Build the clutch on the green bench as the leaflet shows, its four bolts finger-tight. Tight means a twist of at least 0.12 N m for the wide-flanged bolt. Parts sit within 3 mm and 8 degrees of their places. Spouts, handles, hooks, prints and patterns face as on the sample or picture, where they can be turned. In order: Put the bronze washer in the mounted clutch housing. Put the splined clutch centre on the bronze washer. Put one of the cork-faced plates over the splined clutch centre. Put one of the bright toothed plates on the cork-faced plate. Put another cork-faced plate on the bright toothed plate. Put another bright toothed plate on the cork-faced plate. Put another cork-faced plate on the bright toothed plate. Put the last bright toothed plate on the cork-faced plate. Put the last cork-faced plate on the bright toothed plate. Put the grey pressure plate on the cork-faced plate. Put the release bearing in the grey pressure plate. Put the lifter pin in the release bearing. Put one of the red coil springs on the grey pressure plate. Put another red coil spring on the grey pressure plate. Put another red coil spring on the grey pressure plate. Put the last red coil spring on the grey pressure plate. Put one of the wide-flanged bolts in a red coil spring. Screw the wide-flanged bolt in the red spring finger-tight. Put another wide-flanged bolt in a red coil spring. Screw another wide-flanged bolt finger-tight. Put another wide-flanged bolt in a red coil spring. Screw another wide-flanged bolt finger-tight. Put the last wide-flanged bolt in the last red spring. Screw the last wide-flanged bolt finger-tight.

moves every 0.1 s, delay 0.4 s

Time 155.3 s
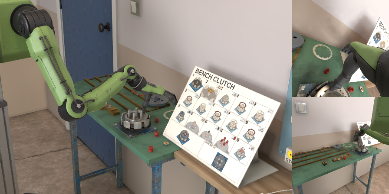C524 R517694666520598503597480512096t515477618i521616618m504617620r487617615e434668609

R501499501t499500500
R501500501500499499500
R501501501
hold
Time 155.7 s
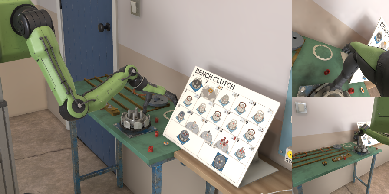C524 R518694667520598502597480512096t516478618i521616618m504617620r487617615e434668610

R500501501
R500501501
R500500500
R500495499500501500500
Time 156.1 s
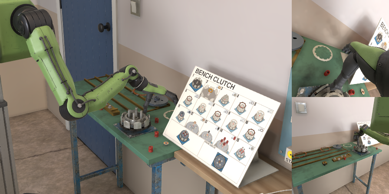C524 R519694667521598503597479513096t515478618i521616618m504617620r487617615e434668610

R500491499500502500500
R500488499500502500500
R500489499500502500500
R500492499
